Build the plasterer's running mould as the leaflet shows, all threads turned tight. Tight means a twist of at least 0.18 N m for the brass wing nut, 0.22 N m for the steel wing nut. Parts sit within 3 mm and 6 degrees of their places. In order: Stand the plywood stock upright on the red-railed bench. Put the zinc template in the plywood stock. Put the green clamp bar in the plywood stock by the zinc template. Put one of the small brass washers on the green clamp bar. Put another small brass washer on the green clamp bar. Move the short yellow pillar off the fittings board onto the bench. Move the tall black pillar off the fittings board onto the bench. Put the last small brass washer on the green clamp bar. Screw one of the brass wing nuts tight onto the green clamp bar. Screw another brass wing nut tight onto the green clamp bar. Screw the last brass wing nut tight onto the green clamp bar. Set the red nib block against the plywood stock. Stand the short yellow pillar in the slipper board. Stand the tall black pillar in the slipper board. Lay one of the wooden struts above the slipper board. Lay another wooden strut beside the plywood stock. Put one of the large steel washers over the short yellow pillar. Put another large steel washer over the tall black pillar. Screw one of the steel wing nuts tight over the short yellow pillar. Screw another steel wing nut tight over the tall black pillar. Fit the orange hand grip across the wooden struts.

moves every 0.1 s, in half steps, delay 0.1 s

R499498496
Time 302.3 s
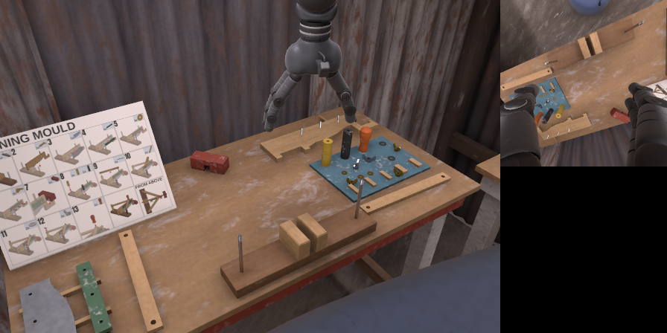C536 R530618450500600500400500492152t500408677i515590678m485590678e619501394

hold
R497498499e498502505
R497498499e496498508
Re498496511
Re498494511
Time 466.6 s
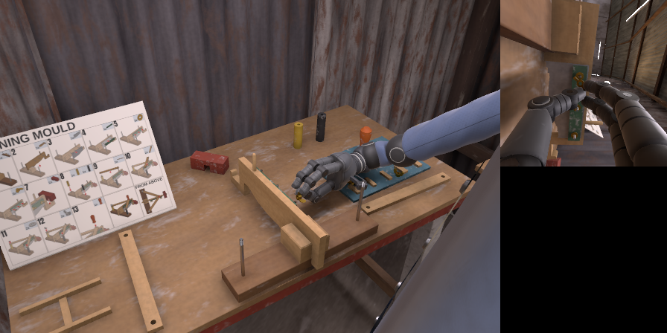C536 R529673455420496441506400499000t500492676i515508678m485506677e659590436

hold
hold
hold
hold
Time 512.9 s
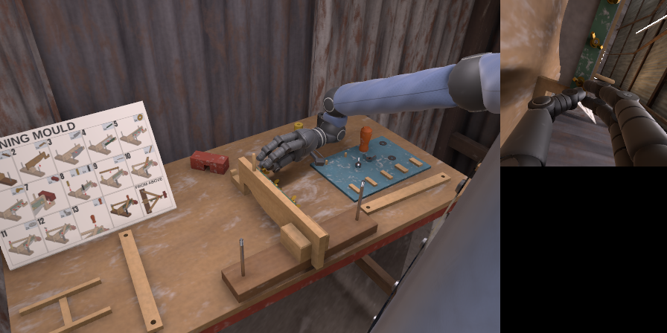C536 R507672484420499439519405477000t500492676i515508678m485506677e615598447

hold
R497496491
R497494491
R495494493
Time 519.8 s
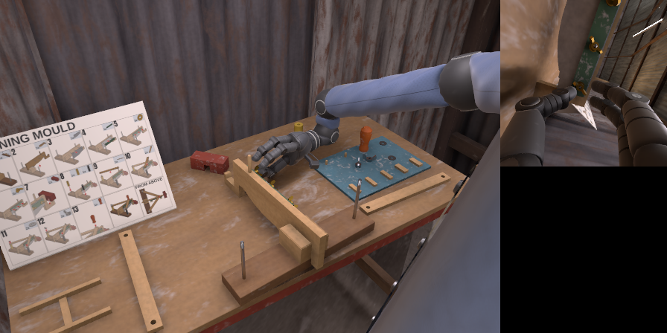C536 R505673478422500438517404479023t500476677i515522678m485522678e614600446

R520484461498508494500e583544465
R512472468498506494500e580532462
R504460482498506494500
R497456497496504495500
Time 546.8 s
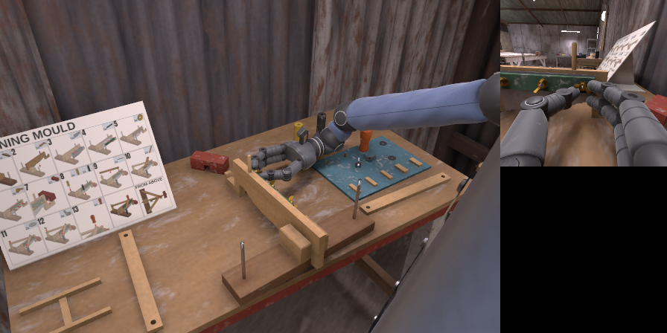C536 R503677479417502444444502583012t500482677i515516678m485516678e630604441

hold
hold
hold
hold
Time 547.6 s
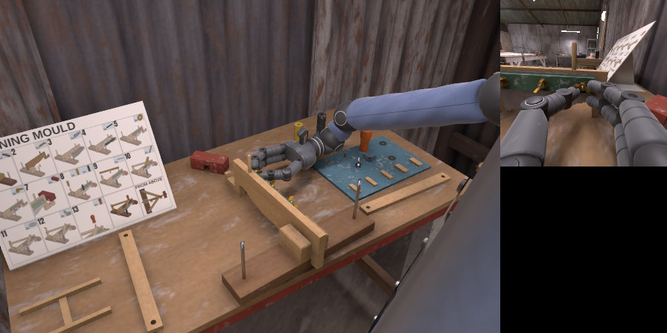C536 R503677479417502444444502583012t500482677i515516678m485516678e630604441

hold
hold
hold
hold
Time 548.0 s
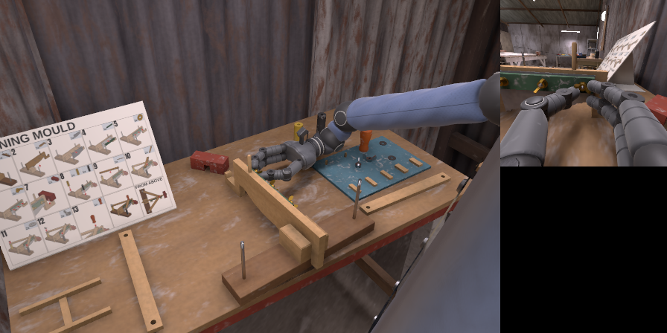C536 R503677479417502444444502583012t500482677i515516678m485516678e630604441

hold
hold
hold
hold
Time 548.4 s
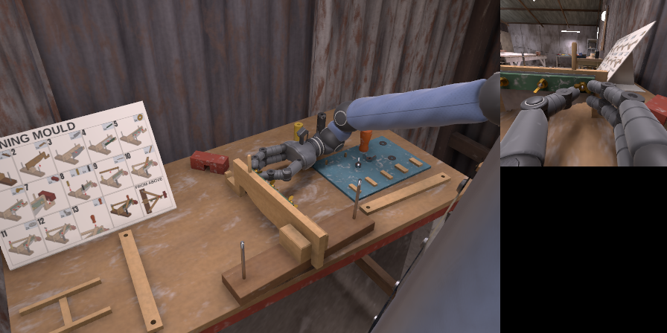C536 R503677479417502444444502583012t500482677i515516678m485516678e630604441

hold
hold
hold
hold
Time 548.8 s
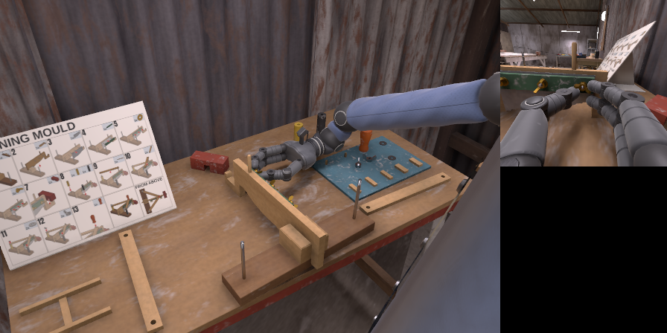C536 R503677479417502444444502583012t500482677i515516678m485516678e630604441

hold
hold
hold
hold
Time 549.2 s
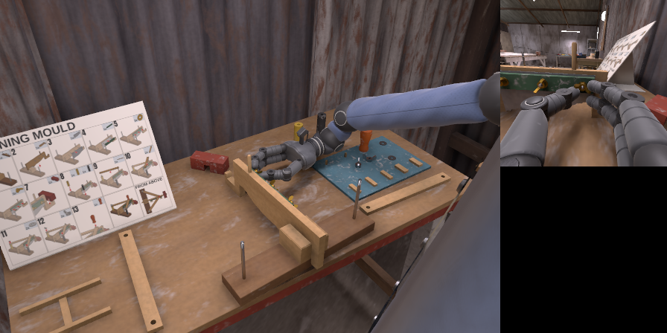C536 R503677479417502444444502583012t500482677i515516678m485516678e630604441

hold
hold
hold
hold
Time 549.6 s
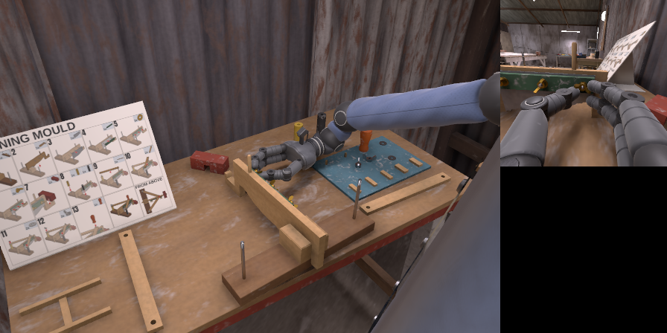C536 R503677479417502444444502583012t500482677i515516678m485516678e630604441

hold
hold
hold
hold
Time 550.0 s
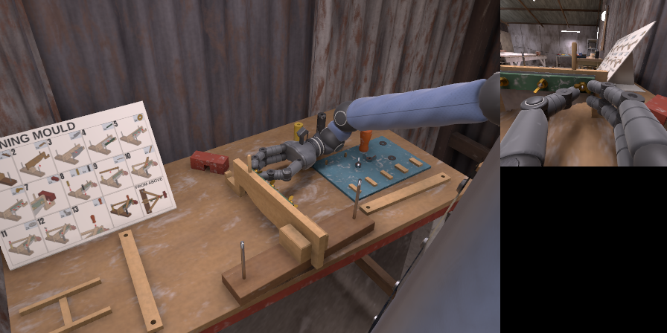C536 R503677479417502444444502583012t500482677i515516678m485516678e630604441

hold
hold
hold
hold
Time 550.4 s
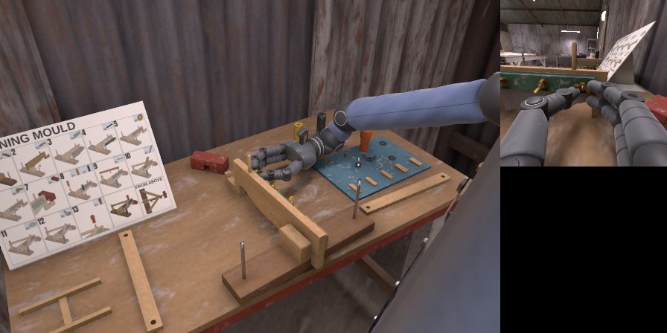C536 R503677479417502444444502583012t500482677i515516678m485516678e630604441

hold
hold
hold
hold
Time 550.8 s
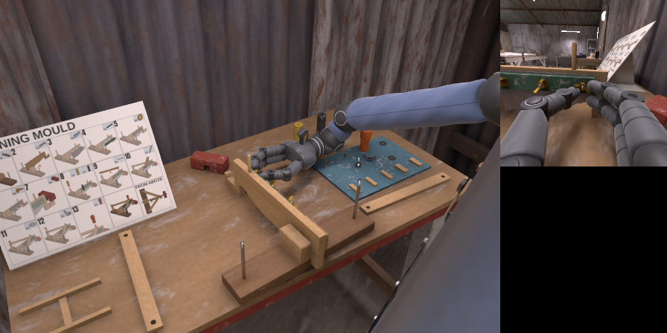C536 R503677479417502444444502583012t500482677i515516678m485516678e630604441

hold
hold
hold
hold
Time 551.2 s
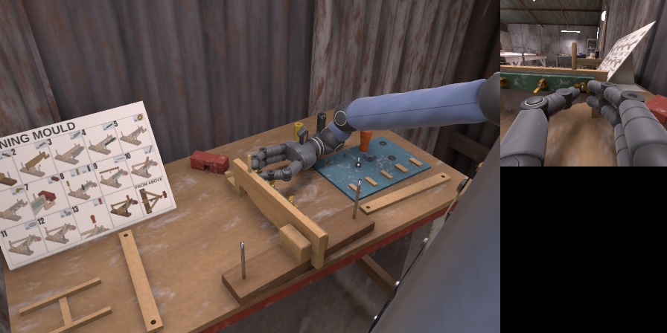C536 R503677479417502444444502583012t500482677i515516678m485516678e630604441

hold
hold
R501496496480500486500
R502496495463502473500
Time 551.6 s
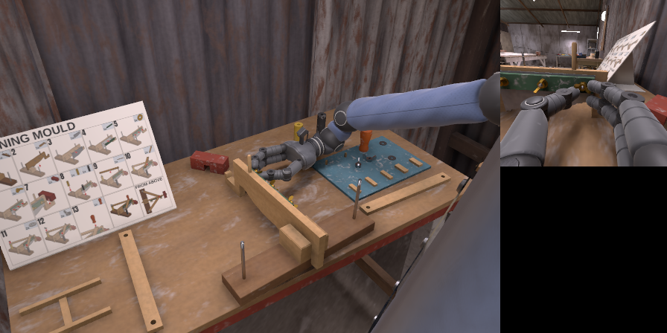C536 R503677479417502444444504583011t500482677i515516678m485516678e630604441

R501496496472502480500
R499496496489500493500i500501500m500501500
hold
R499496496
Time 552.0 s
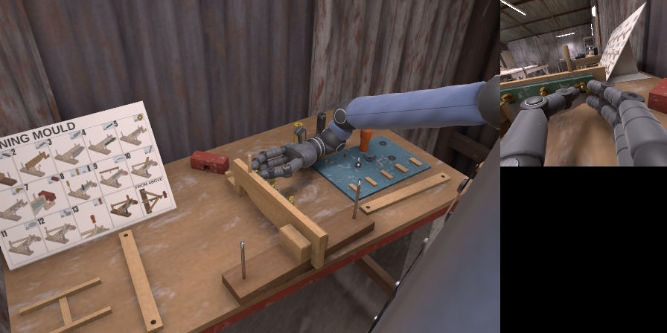C536 R504677479417502444446524581012t500482677i515516678m485517678e629606440

hold
Rt500501499
hold
hold
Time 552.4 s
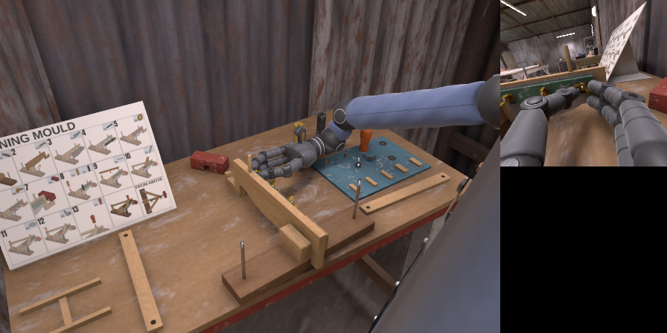C536 R504677479417502444446524581012t500482676i515517678m485517678e629605440

hold
hold
hold
hold
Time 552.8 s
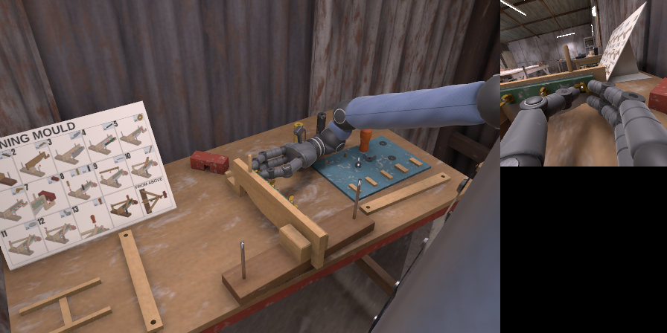C536 R504677479417502444446524581012t500482676i515517678m485517678e629605440

hold
hold
hold
hold
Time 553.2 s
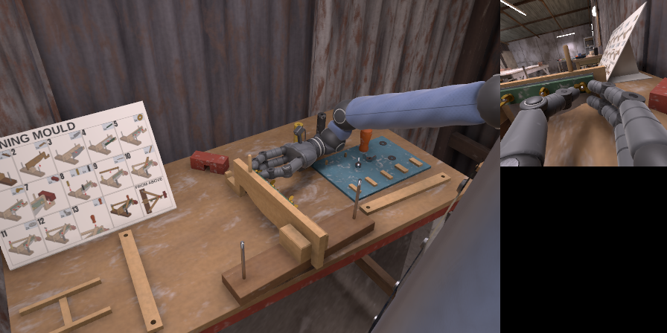C536 R504677479417502444446524581012t500482676i515517678m485517678e629605440

Rt500501500
hold
hold
hold
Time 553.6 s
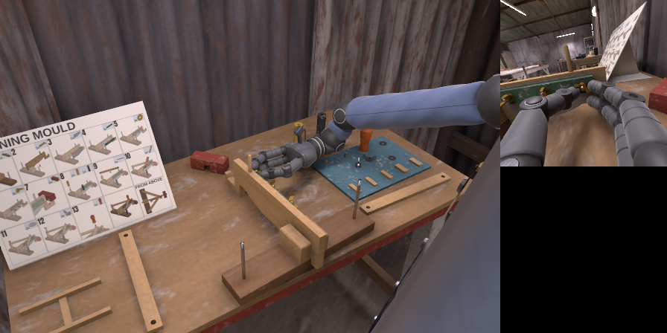C536 R504677479417502444446524581012t500482677i515517678m485517678e629605440

hold
hold
hold
hold
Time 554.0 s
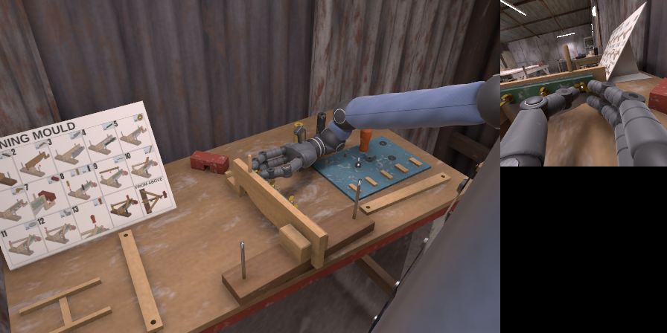C536 R504677479417502444446524581012t500482677i515517678m485517678e629605440

hold
hold
Rt500501500
R499496496492500494500
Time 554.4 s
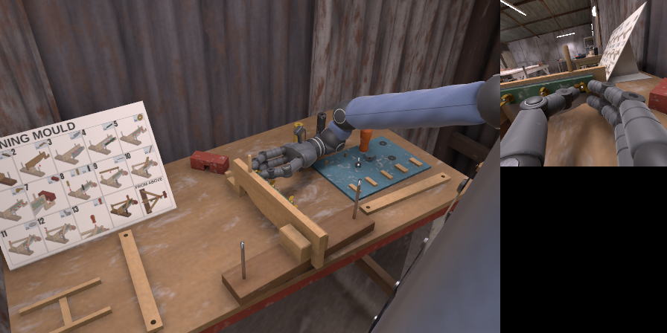C536 R504677479417502444446524581012t500482677i515517678m485517678e629605440

R501496496475500481500
R500496494466500476500
R501494496478500484500
R499494496492500494500
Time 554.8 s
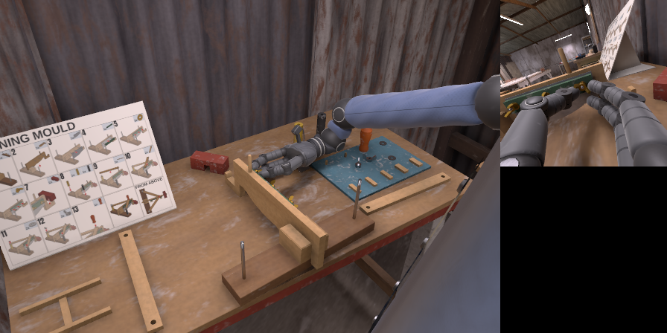C536 R504677479417502444451544575013t500482677i515517678m485517678e628606440

hold
hold
hold
hold
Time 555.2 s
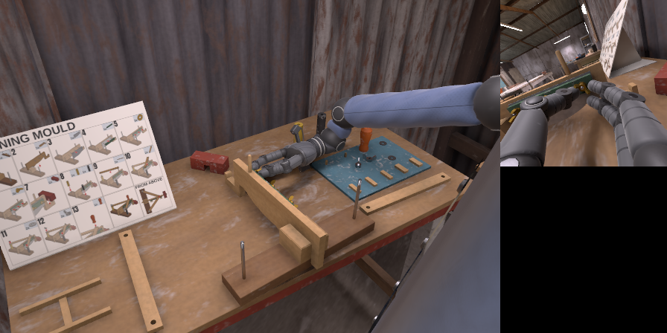C536 R504677479417502444451545574012t500482677i515517678m485517678e627606440

hold
hold
hold
Rt500502499
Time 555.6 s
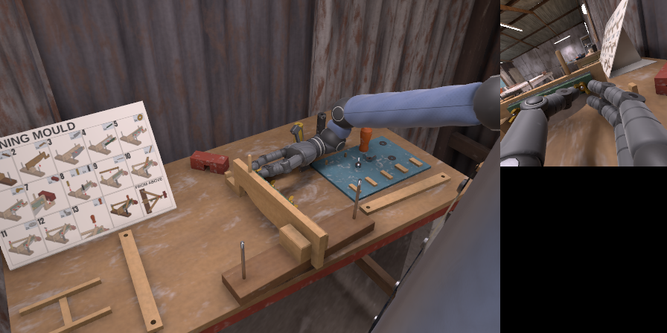C536 R504677479417502444451545574012t500482677i515517678m485517678e627606440

hold
R501496496491500493500
R501496496472502480500
R501494496464502476500
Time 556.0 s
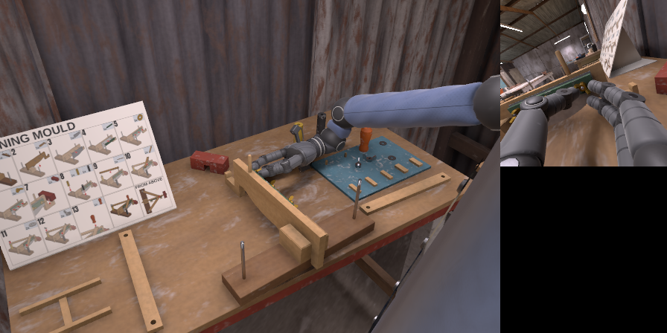C536 R504677479417503444454555570012t500482677i515517678m485517678e627607440

R501496496478500486500
hold
hold
hold
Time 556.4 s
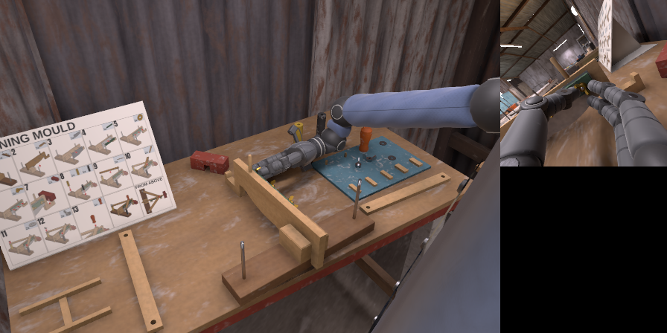C536 R504677478417502444458564564012t500482676i515517678m485517678e626608440

R500494494480500486500e491500503
R500494494461502473500
R501496496472502480500t500501500
R499496496489500493500
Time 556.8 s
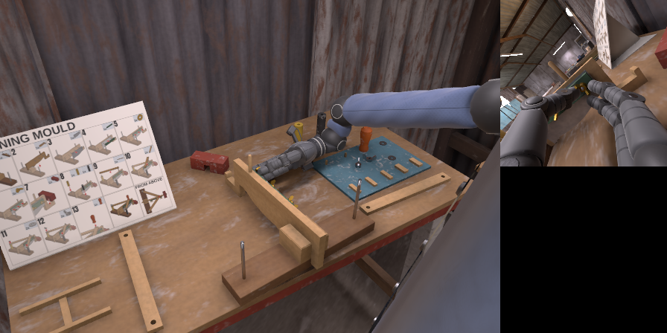C536 R504676478417502444467578553012t500482676i515517678m485517678e626610439

hold
hold
hold
Rt500501499
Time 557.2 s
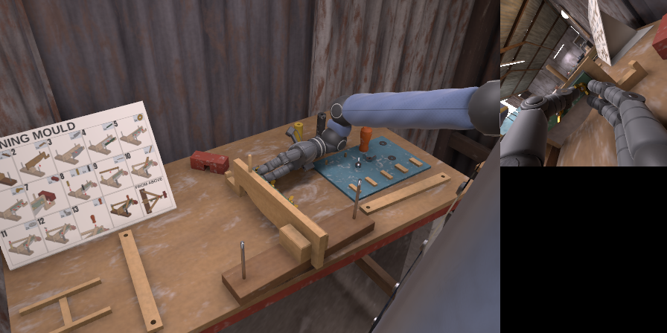C536 R504676478417502444467579551012t500482677i515517678m485517678e625609440

R499494496497500497500
R500494494478500484500
R500494494464502474500
R499494496473502482500
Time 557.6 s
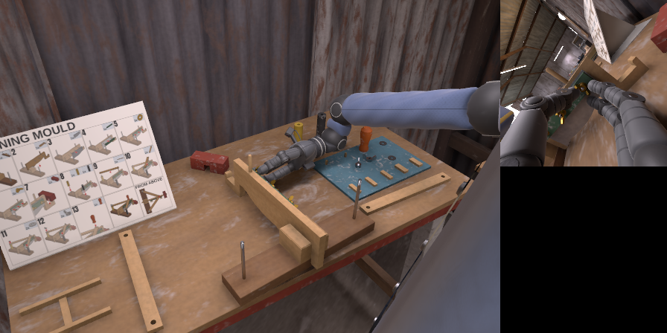C536 R504676478417502444478590537012t500482676i515517678m485517678e624611439

R499494496489500493500
hold
Rt500501500
R501496496497500497500
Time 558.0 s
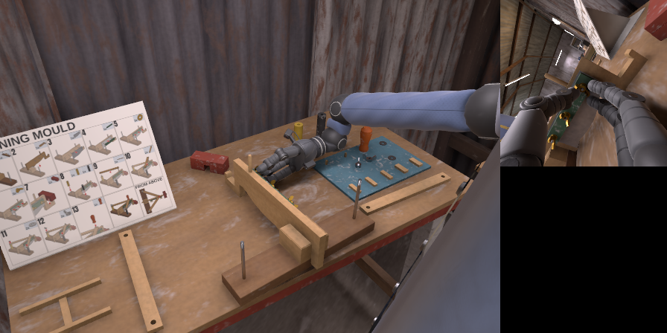C536 R504676478417502444479591535012t500482676i515517678m485517678e623611439

R500494494478500486500
R500492494464500474500
R498494494472500480500
hold
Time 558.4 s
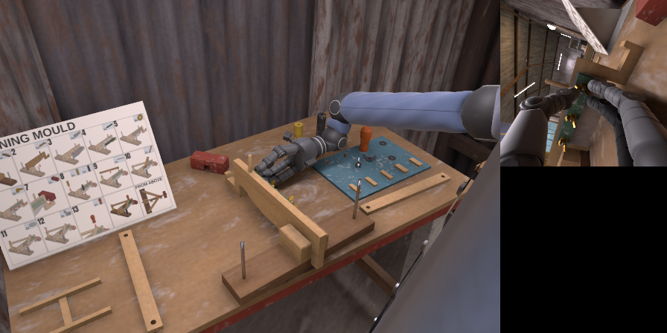C536 R505675478417502444491598518012t500482676i515517678m485517678e621612439

hold
hold
R499498496525500517500t500498500i500502500m500502500
R501500496547500532500t500497500
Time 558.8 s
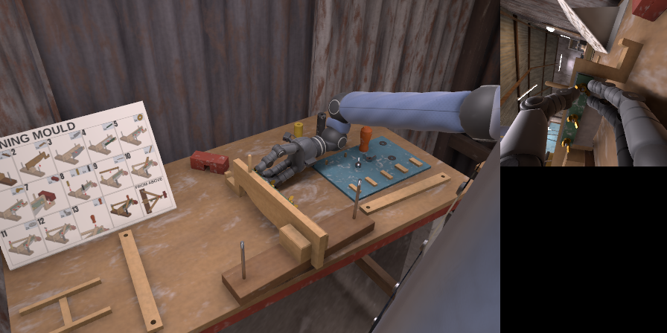C536 R504676478417502444486596524013t500482676i515517678m485517678e622612439

R506498500536500524500
R514496504
R515496507
R515498506506500504500t500502500i500498500m500498500
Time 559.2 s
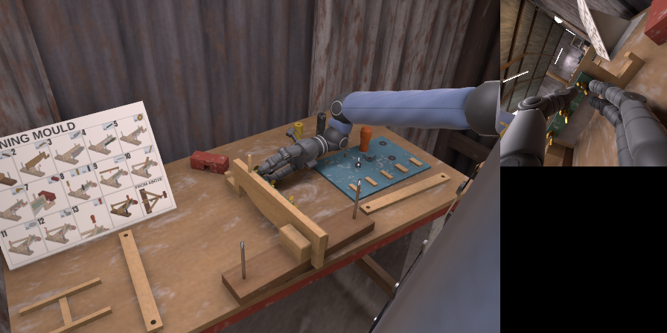C536 R507676480417502444476589539017t500479676i515519678m485519678e623609440

R507498502536498526500t500501500i500499500m500499500e503474509
R499500498569498546500t500502500i500498500m500498500
R497498499583498556500m500499500
R497498499586500559500t500499500
